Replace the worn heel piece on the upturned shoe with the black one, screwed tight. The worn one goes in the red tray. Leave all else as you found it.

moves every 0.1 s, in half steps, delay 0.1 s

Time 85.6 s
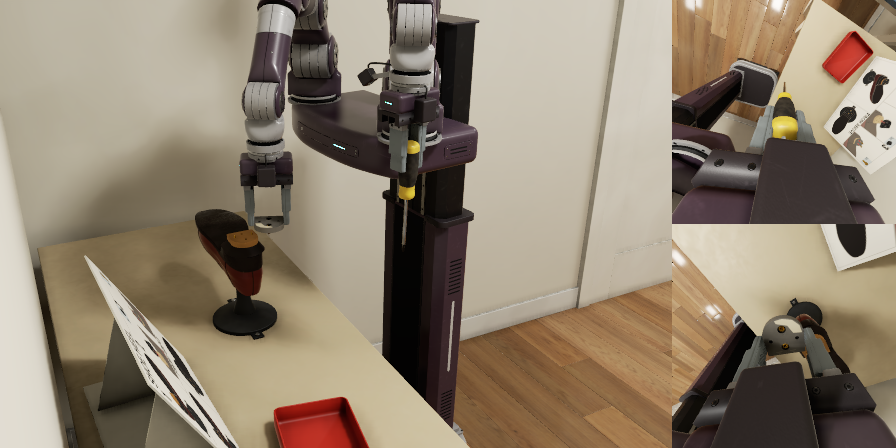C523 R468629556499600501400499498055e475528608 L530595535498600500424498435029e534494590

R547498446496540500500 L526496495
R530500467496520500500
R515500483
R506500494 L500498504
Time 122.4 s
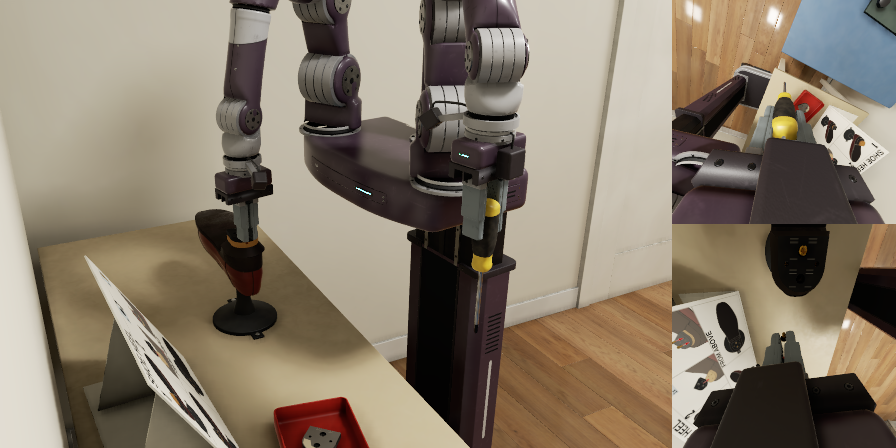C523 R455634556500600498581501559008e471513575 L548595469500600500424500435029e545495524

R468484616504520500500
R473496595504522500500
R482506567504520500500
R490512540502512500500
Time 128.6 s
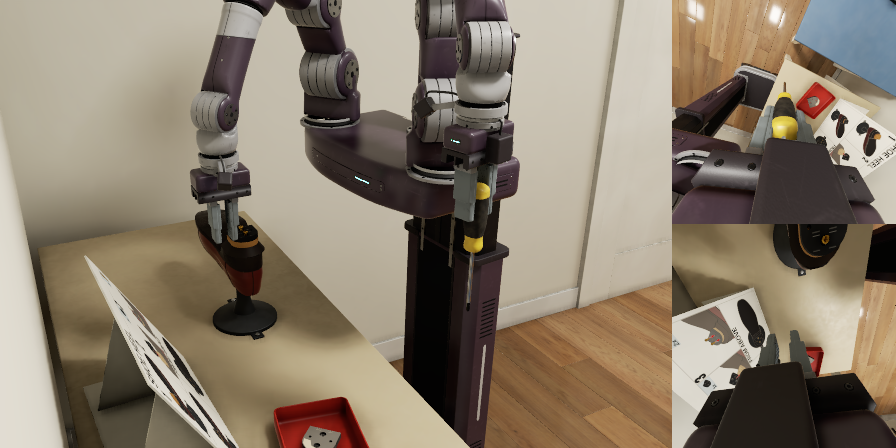C523 R448629544500600500590500543019e469517582 L548595488500600500424500435029e545495544

B468448500
B470451500
B474459500
B480468500
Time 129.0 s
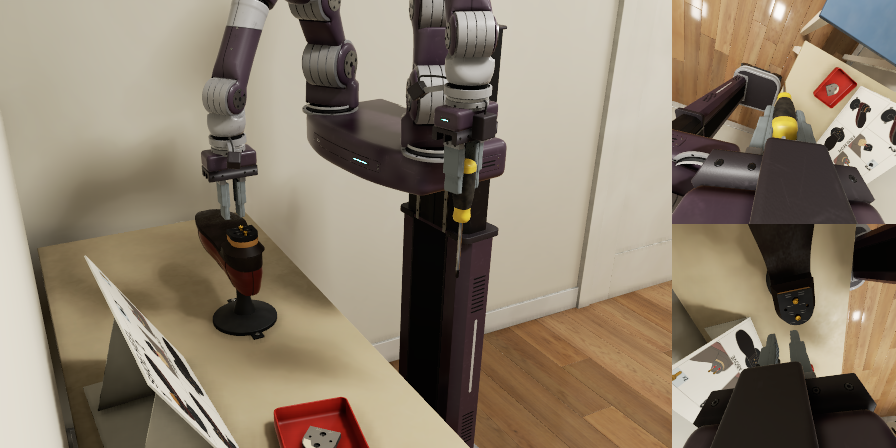C523 R448629567500600500590500544019e469518607 L548595511500600500424500435029e545495568

B486477500
B493489500
hold
hold
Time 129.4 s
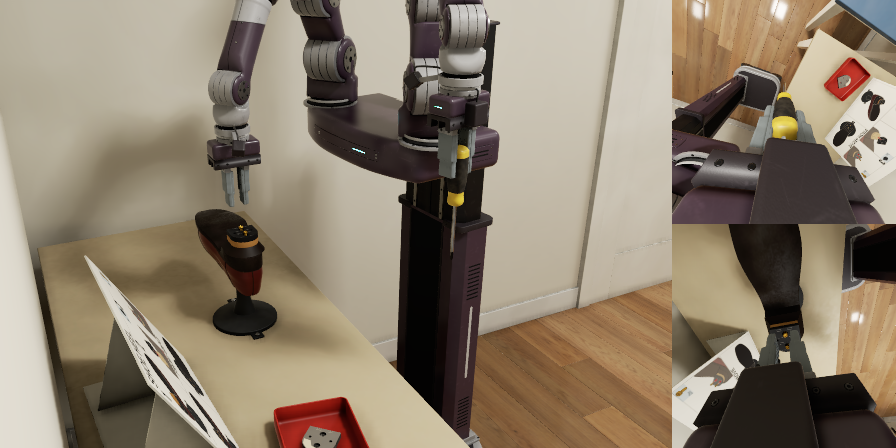C523 R447629583500600500590500544019e469518619 L547594527500600499424499435029e545495581

hold
hold
hold
hold
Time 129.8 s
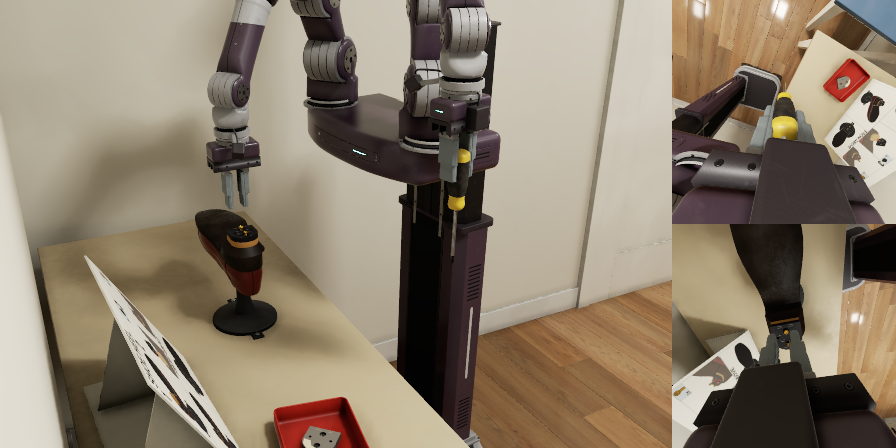C523 R448629581500600501590500544019e469518619 L547595525500600500424500435029e545495580

hold
hold
hold
R502500504496482502500 L473498515
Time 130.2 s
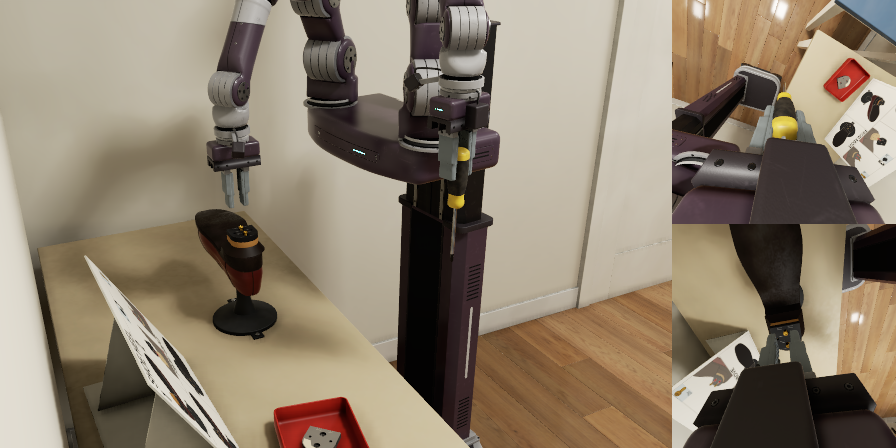C523 R447629581500600500590500544019e469518619 L547595525500600500424500435029e545495580

R504500506492462504500 L442498529
R506500506490442507500 L416498542500498500500
R506500506487428511500 L399496547500498502500
R508500504487422515500 L391496548500498504500
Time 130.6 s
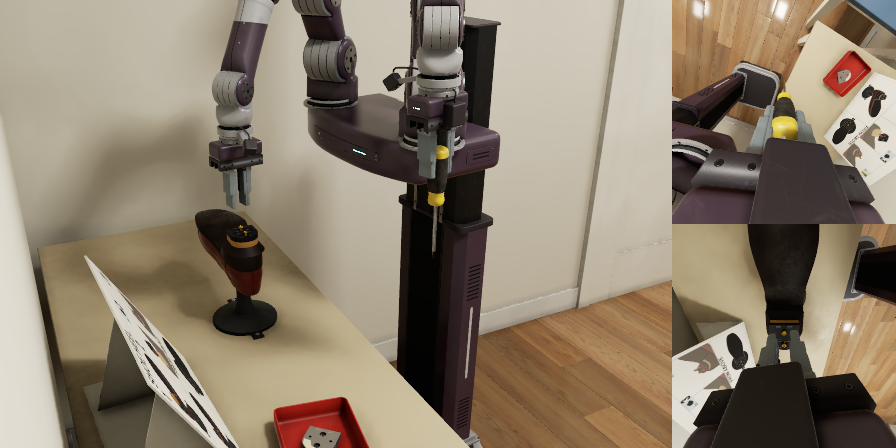C523 R448629581498600496580504560019e470517621 L539595529501600500425501434029e545495584

R508500504487424519540 L391498550
R508500504475440527540 L395500549
R512500503460456530540 L395498549502498504500
R514498505462456534536 L393496549
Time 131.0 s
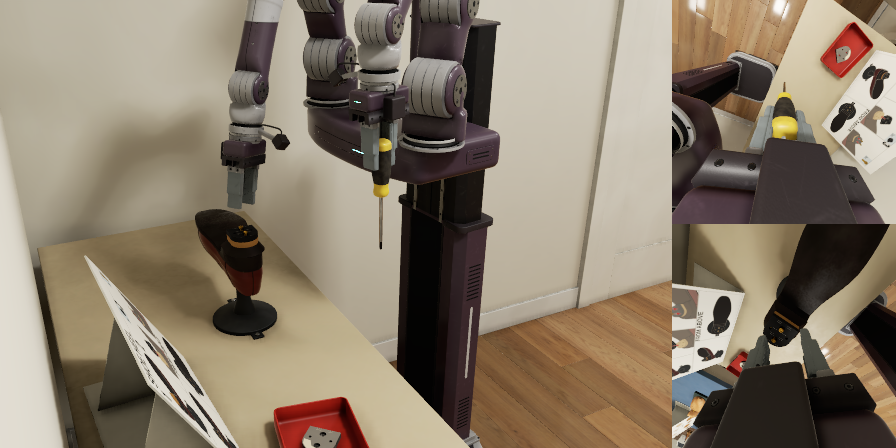C523 R450630582488597479530524592058e473514625 L514595540501600499425501434029e544494585

R512496507472448541500 L389498550502498504500
R508498504486440543500 L387498550
R506498502498436544500 L389498550502498504500
R506498502504436546500 L389498548
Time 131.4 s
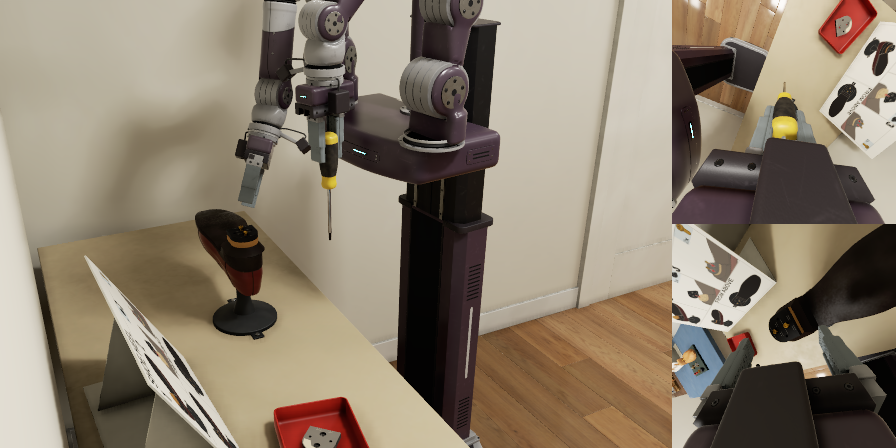C523 R452629583476584452485545588094e476515630 L491595550501600499426500432029e536495580

R506498504505436548500 L391498550
R506498504507436550500 L393498555500498502500
R508498504507440550500 L395498561
R508500504506450544500 L404498569502498504500
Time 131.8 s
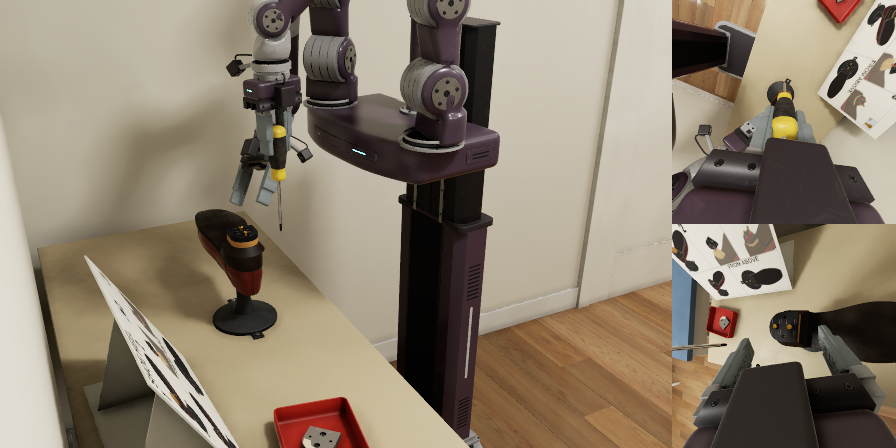C523 R453629583471577443432526569094e477517630 L468595560501600499427500432029e522498578

R508500504504462534500 L418500580
R506498504503476522500 L442508573502498502500
R504498504501488512500 L467516554
R504498502502494506500 L484518531502498502500
